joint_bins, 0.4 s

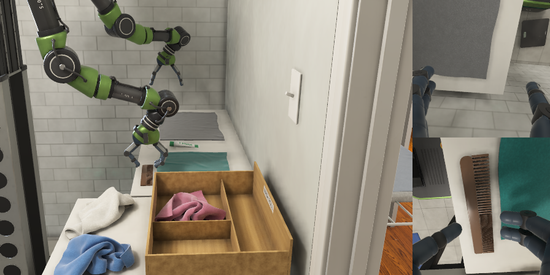R joints -15 6 67 8 -111 13, 390 -125 32, 0 0 -100, 100 4 0, 48, tips 0 -34 129, 12 32 131, -12 32 131. L joints 41 32 54 -28 -115 -46, 443 593 180, 0 0 -100, -100 0 0, 126, tips 0 75 145, 12 -74 147, -12 -74 147. Torso joints 844. Base. Camera 494 -1484 602, 7 94 -32, 100 -7 1

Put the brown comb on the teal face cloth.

128 132 114 128 139 126 86 128 132 127 128 126 128 128 126 128 128 128 128 128 128 128 255 128 128 128 128 128 128 128 128 128 128 128 128 128
